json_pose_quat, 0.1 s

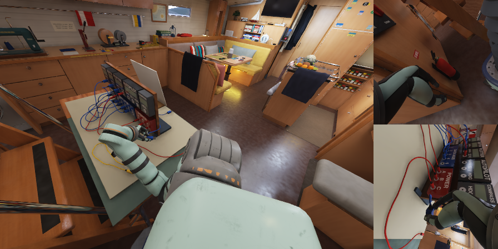R 319 -426 958, -53 -41 -74, 61 -79 0, 3, tips 20 28 104, 19 50 106, 6 37 52. L 130 339 538, 0 0 -100, -99 17 0, 13, tips 13 -22 105, 13 -57 105, 5 -37 62. Base. Head -72 40. Camera 62 -80 1415, 17 -73 -66, -95 -30 8
{"right": {"position": [0.319, -0.426, 0.958], "rotation": [0.116, 0.883, 0.301, -0.340], "gripper": 0.003, "thumb": [0.020, 0.028, 0.104], "index": [0.019, 0.050, 0.106], "middle": [0.006, 0.037, 0.052]}, "left": {"position": [0.130, 0.339, 0.538], "rotation": [0.001, 0.643, -0.766, 0.001], "gripper": 0.013, "thumb": [0.013, -0.022, 0.105], "index": [0.013, -0.057, 0.105], "middle": [0.005, -0.037, 0.062]}, "base": [0.000, 0.000, 0.000], "head": [-1.264, 0.703]}

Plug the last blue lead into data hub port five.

{"right": {"position": [0.359, -0.410, 0.970], "rotation": [0.125, 0.875, 0.324, -0.337], "gripper": 0.000, "thumb": [0.017, 0.046, 0.097], "index": [0.017, 0.028, 0.096]}, "left": {"thumb": [0.013, -0.021, 0.105], "middle": [0.005, -0.037, 0.063]}}
